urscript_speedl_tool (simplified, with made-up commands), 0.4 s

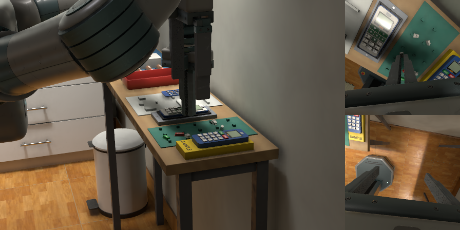R 22 301 1015, 0 100 0, 30 0 -95, 128. L 27 505 1439, 0 100 0, 87 0 -50, 8. Camera 555, -1 34 94, 100 3 0

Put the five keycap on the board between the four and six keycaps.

right: speedl(in_tool([0.000, 0.000, 0.000, 0.00, 0.00, 0.00]), a=5)
right: rq_move(0)
left: speedl(in_tool([0.052, -0.051, -0.004, 0.00, 0.00, -0.71]), a=5)
left: rq_move(240)
